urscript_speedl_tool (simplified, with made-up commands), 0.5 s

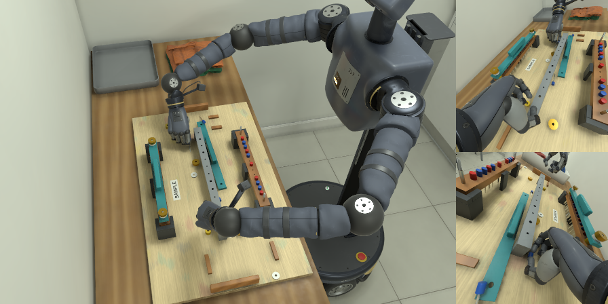R -130 1124 1056, 17 98 1, 8 0 -100, 3, tips 17 32 107, 19 57 108, 7 44 74, -10 40 66, -22 39 59. L -7 1040 671, 30 90 31, 83 -9 -55, 9, tips 17 -30 107, 18 -64 108, 6 -43 74, -10 -40 66, -21 -40 59. Base. Camera 1143, 1 75 67, 100 -1 0

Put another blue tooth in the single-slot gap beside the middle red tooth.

right: speedl(in_tool([0.002, -0.001, -0.013, 0.00, 0.00, 0.00]), a=5)
right: rq_move(255)
right: set_thumb([0.002, 0.023, -0.011])
right: set_index([0.002, -0.015, -0.013])
right: set_middle([-0.001, 0.000, -0.008])
right: set_ring([0.000, 0.000, -0.010])
right: set_little([0.003, 0.000, -0.006])
left: speedl(in_tool([0.000, 0.000, 0.000, 0.00, 0.00, 0.00]), a=5)
left: rq_move(232)
left: set_thumb([0.000, 0.000, 0.000])
left: set_index([0.000, 0.000, 0.000])
left: set_middle([0.000, 0.000, 0.000])
left: set_ring([0.000, 0.000, 0.000])
left: set_little([0.000, 0.000, 0.000])
set_base([0.000, 0.000, 0.000])
